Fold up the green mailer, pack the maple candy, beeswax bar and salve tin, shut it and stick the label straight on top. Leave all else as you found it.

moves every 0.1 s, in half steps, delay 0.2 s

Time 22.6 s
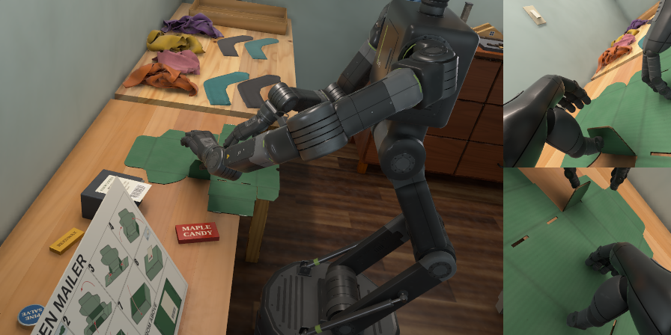C532 R519691566507600501402507483080t515500625i521595625m504595625r487595622l473594607e593658625 L485677539474581553536559428054t515488625i521419625m504418625r488418622l472416609e544603453

R505462509497496514500t500505500i500492501m500492501r500494500l500493502 L503446501466488483500t500507500i500493501m500493500r500493500l500493499
R488448532497480514500t500511500i500487500m500488500r500489500l500493502 L509450507460480479500t500513500i500488500m500488500r500488500l500489498
R470452558499464509500i500494500r500489500e474466580 L525484514462478478500m500489500r500489500l500491498
R460460570498456507500t500508500i500496500m500495500r500495500l500496500 L536504523468474478500
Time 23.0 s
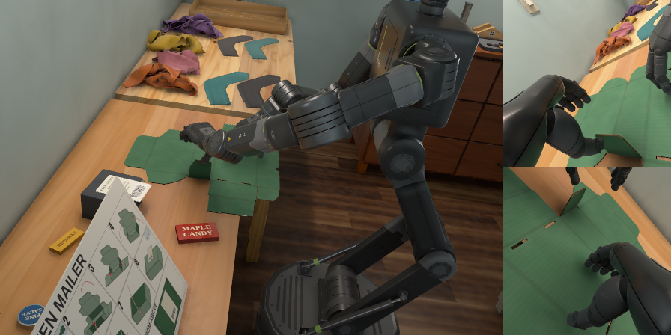C532 R519686567501600500402501480073t515502625i521590626m504589626r488592622l473589609e595658627 L485671539478589539544545422061t515491625i521414626m504415625r488414622l472412609e544596452

R458466569496456508500t500502500i500498500m500498500r500497500 L542504527473468478500
R459470567493458509500t500502500 L555506533476460481500i500499500e510570515
R460472564492458512500t500503500i500497500m500498500 L566504546478454482500
R460478564489460515500t500499500i500499500m500499500 L586524558483442483500
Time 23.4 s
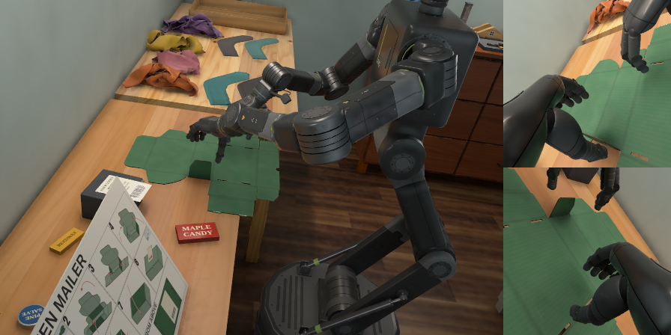C532 R511679580496600498412496453057t515511625i521583625m504582625r488583622l473584609e590651643 L492671542487598516564521426079t515501625i521407625m504406625r488405622l472405607e547602450

R461484562487464516500t500502500i500498500 L599548565487436483500
R458488560483468517500t500500499i499500500m500501500 L598562562491438486500
R457490557479468518500t500501500 L583560552494448489500e504578590
R458496554474470522500i500501500 L555552533495466493500e507552566
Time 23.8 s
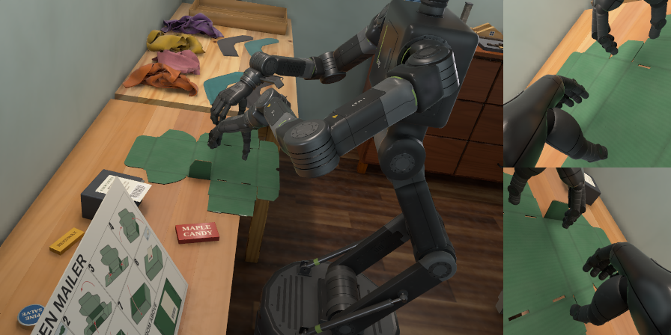C532 R502675592488599488429483432054t515512625i521580625m504581625r488582622l473584609e588641657 L509678553496600503590505456080t515501625i521406625m504406625r488405622l472405607e546617460

R458500554469472525500 L530548519497484497500e508534540
R458504552461476527500 L512542504497494499500e509522518
R460506547457478529500 L506536500e507514508
R473504529470486522500 L501522497
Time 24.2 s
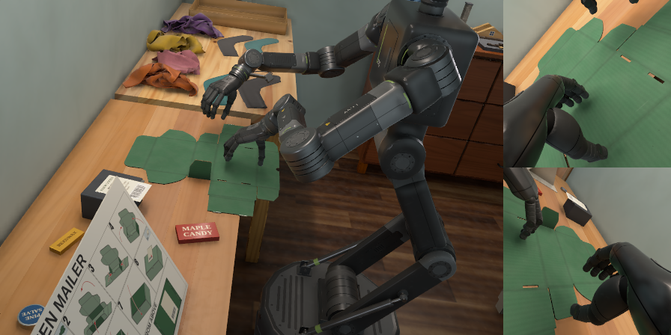C532 R493675603478592467447460425054t515513625i521581625m504581625r488582622l473584609e588638660 L519688560500600500597500476080t515501625i521406625m504406625r488405622l472405607e547629474

R487502511485494512500
hold
Lm500498501
hold
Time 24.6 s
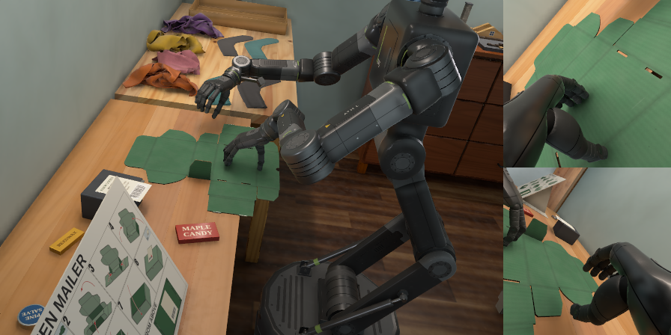C532 R487676608471581449460441430054t515513625i521581625m504582625r488582622l473584609e584642653 L519692560499600500597501476079t515501625i521406625m504407625r488405622l472405607e548631475

R502498499 Lm500498501
hold
R501510497 L506504498500500504500
R502524495 L507504497500500513500m500497501
R502534493 L507504497502500516500
R502534493 L507504497501500519500
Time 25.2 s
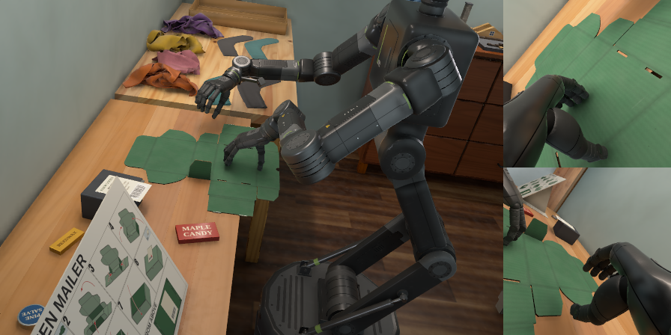C532 R487676608470581449459441430054t515513625i521581625m504582625r488582622l473584609e584642653 L519692560498600500597502476079t515501625i521406625m504407625r488405622l472405607e548631475

R500534494 L507504497500502517500m500498500
R501534491 L507504497500502517500t501500500
R500524483
R500510472 Lt501500499
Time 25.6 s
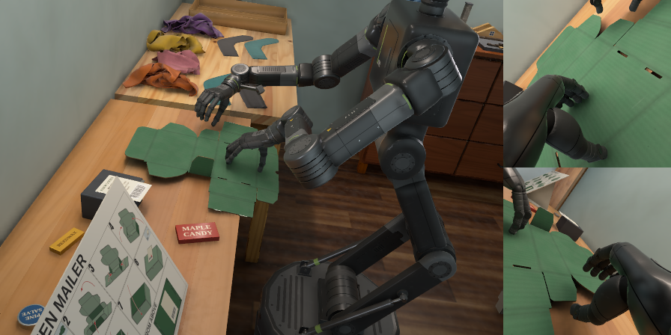C532 R488683607471581449459441430054t515513625i521581625m504582625r488582622l473584609e583644649 L520691560486599500596514476080t514501625i521406625m504405626r488405622l472405607e550633475

R499500464
R499498464 Lm500500499
R501498474 L499504498500500494500t501500500
L497504499500500487500m500501500
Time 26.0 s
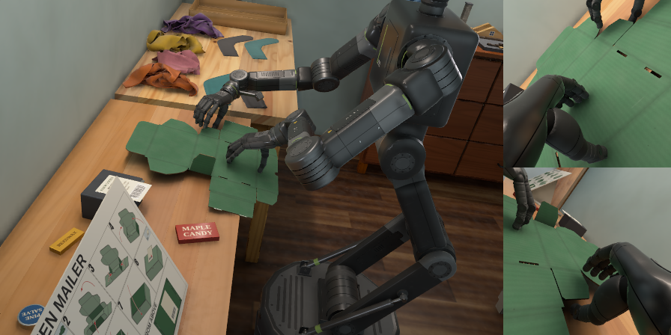C532 R487687602471581449459441430054t515513625i521581625m504582625r488582622l473584609e583645646 L520691560481598501595518476081t515501624i521406625m504404626r488405622l472405607e551634475

L497502497499500481500
R501496497 L497502497499500479500
R498486490 L495502498497500474500e482480504
R497472482t501501499 L495500498494500468500t501500501m500502501
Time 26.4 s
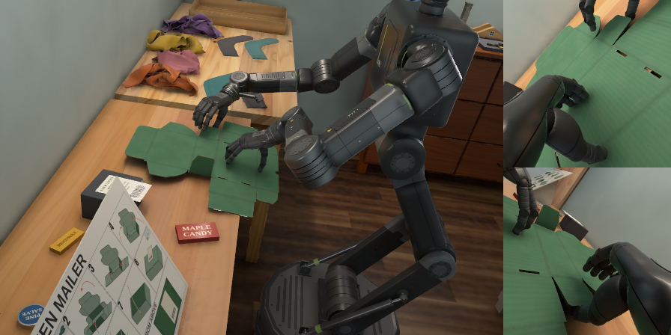C532 R487687599471581449459441430055t514512625i521581625m504582625r488582622l473584609e583646645 L519692560487599501596513476081t515501624i521406625m504404625r488405622l472405607e550633475

R496462478 L497498499497500474500
R499462475 L501502497
R500466472 Lt500499500
R500470466
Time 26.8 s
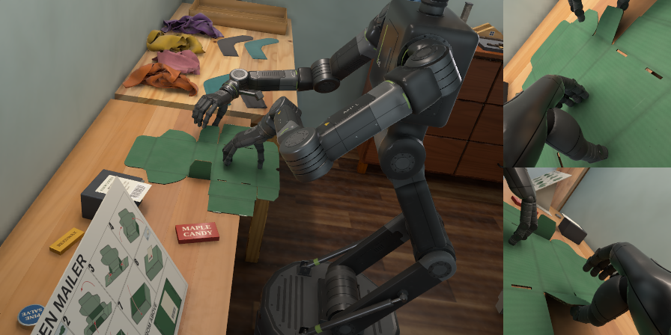C532 R487683596471581449459441430055t515512624i521581625m504582625r488582622l473584609e583645646 L518691560506600498597494476081t516501624i521406625m504405625r488405622l472405607e547629476

R499476462 L506508498499500496500t499500500
R499482458t501503500
R499492458
R501498457t501503501
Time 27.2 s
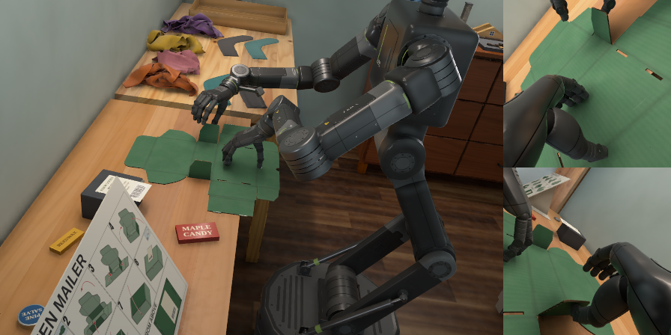C532 R486677590471581449459441430056t515511624i521581625m504582625r488582622l473584609e583645646 L518691560507600498597493476079t516500625i521406625m504406625r488405622l472405607e546629476

R501506457
R500512460
R499520462
R500524466
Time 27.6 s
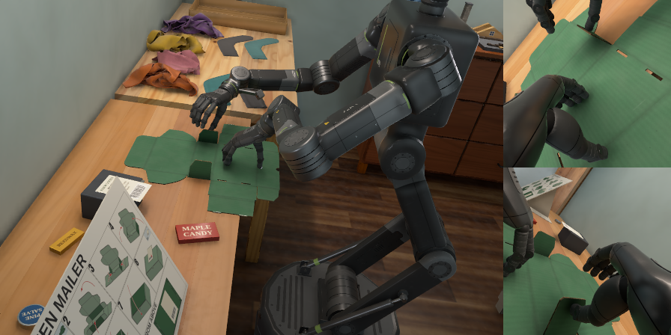C532 R486677582471581449459441430054t515512624i521581625m504582625r488582622l473584609e582646643 L518691560507600498597493476080t515501625i521406625m504406625r488405622l472405607e546629476

R501530470e495506481
R500534477t500501500
R499526485
hold
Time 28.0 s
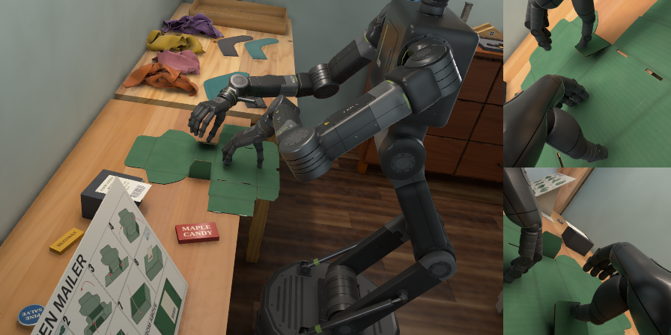C532 R486682575471581449459441430053t515513625i521581625m504582625r488582622l473584609e581648638 L518691560506600498597493476080t515501625i521406625m504406625r488405622l472405607e546629476

R502502499t500499500
L505506496
Rt500498500 Lm500500502
Rt500497500
hold
R502500499t500496500
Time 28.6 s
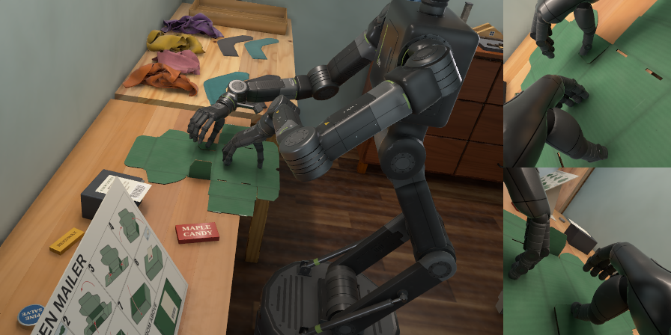C532 R486685573471581449459441430052t515515625i521581625m504582625r488582622l473584609e580648636 L518690560507600498597493476080t515501625i521406625m504405626r488405622l472405607e546629476

R502484510t500496499
R503464525t500496499 Lm500501500
R502454540t500497500
R502460551t500498500
R503476559t500500501
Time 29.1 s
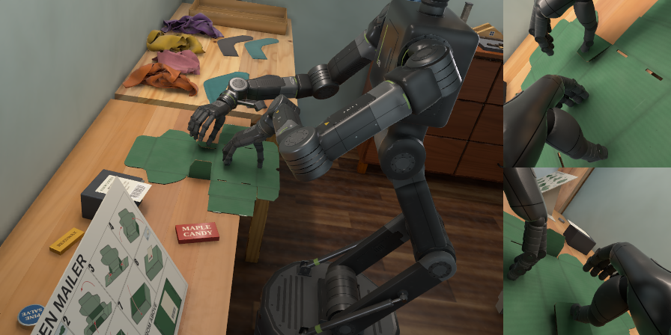C532 R486682575471581449459441430055t515512624i521581625m504582625r488582622l473584609e581648638 L518690560507600499597493476080t515501625i521406625m504406626r488405622l472405607e546629476

R504488563t500502500
R503496544
R501498521
hold
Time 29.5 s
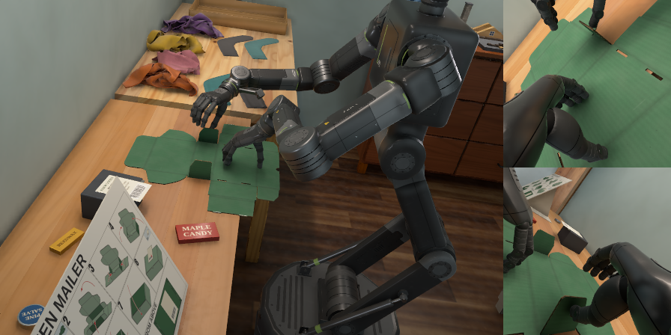C532 R486677586470581449459441430056t515511624i521581625m504582625r488582622l473584609e582646645 L518691560507600498597493476080t515501625i521406625m504406625r488405622l472405607e546629476

hold
hold
hold
R505478509517504489500 L507492497502502506500i500502500m500502500r500501500l501501501
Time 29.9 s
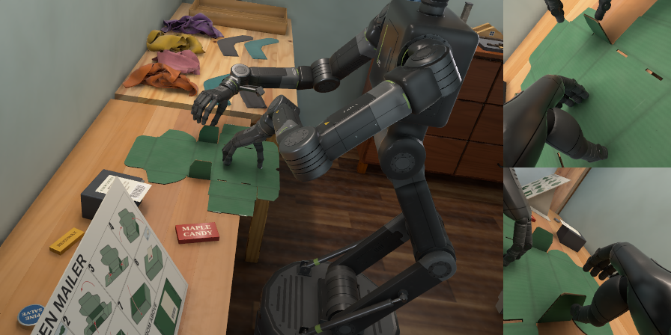C532 R486677589471581449459441430054t515512624i521581625m504582625r488582622l473584609e583645646 L518691560507600498597493476080t515501625i521406625m504406625r488405622l472405607e546629476

R512460515535512479500 L507478495503504514500t500494500i500508500m500507500r500507500l501506502
R526464512540520475500 L499478496504516511500t500489500i500513500m500512500r500512500l501510502
R545486496535526474500 L490488495502530506500i500506500r500511500l500509502
R565500486531534474500e521486533 L480496492501550502500t500492500i500505500m500505500r500505500e485458465
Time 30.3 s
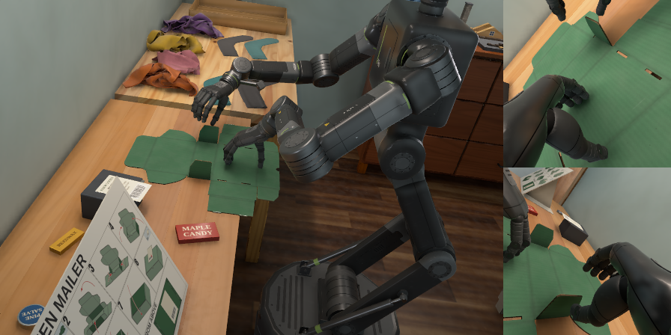C532 R487673591475588459453452426054t515512624i521581625m504582625r488582622l473584609e582641652 L519689560502600499597498475077t515500625i521408625m504408625r488407622l473407608e547629475

R577502484529542474500e529506515 L474498493500564500500t500498500m500502500r500503500e480444463
R588504484521548477500 L469498492499576498500t500498500m500501500r500501500e473432467
R589500486515548484500 L469498492501580497500m500502500e469424480
R589504486506546493500 L469496492502576499500t500492499i500504500m500503499
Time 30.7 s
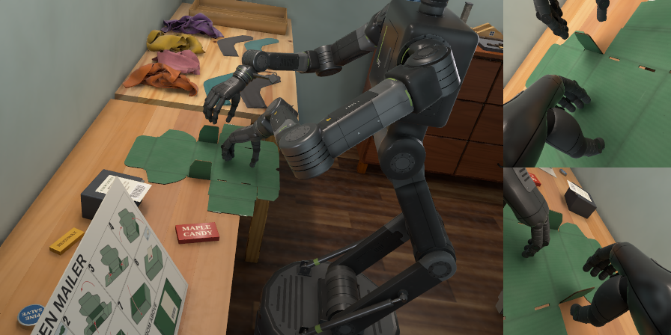C532 R499673591486598485431480430054t515512624i521581625m504582625r488582622l473584609e585637659 L515688559500600499585500447057t515489625i521417625m504417626r488417622l473416610e545622468

R587504482500546500500 L471496496502570499500t500500499i500501500m500501500
R592512476496548508500 L478496498502556499500t500500499m500499500
R595518469495550515500 L480496497503542501500t500503500
R595524462495550521500 L488502496503524501500m500499500e485472518
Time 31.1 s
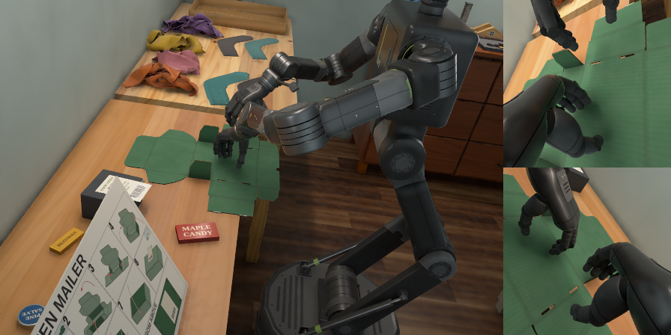C532 R517674588489599495411488455054t515512624i521581625m504582625r488582622l473584609e597644658 L509688557501600499546499411050t515485624i521420625m504420625r488418622l472416610e538607467

R589530458496548523500 L497510497
R574536459497542527500 L501520497500502500500
R557540464500534528500 L502530499
R543552467502528529500 L501526502
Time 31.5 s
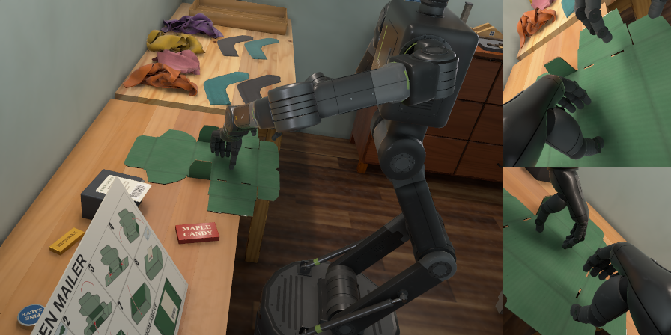C532 R534678582474597496404474488054t515512624i521581625m504582625r488582622l473584609e620656646 L506689557500600500528500404054t515488624i521419625m504419625r488418622l472416610e534600471

R533562468504524533500e566504443
R520556473502516529500e529502470
R504536482502508523500e500502489 Lt500497500i501499500
R478518491501502515500e479506495 Lt500497501
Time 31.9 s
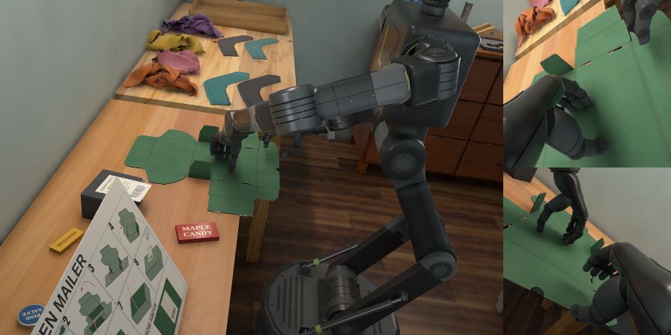C532 R543687575455589504411455508055t515512624i521581625m504582625r488582622l473584609e639659631 L506691557500600501528501404055t515490624i520420625m504419625r488418622l472416610e534602472

R457508499501500508500 Lt500496501
R460488500 Lt499496501i501498501m500498501
R477466502
R485450501 Lt499495500
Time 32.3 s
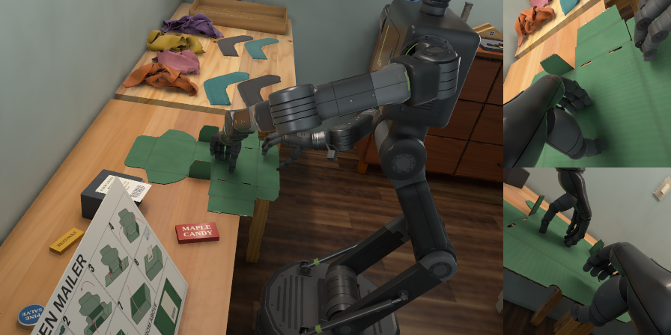C532 R540692573445583506418444510055t515512624i521581625m504582625r488582622l473584609e637660629 L506691558500600500528500404055t515490624i521419625m504420625r488418622l472416610e534602473

R484448502t501505501
R477448502t501506501 L503516497t499495500i500498500
R471452502t501508501
R463460503t502509500e467506493 Lt499494500
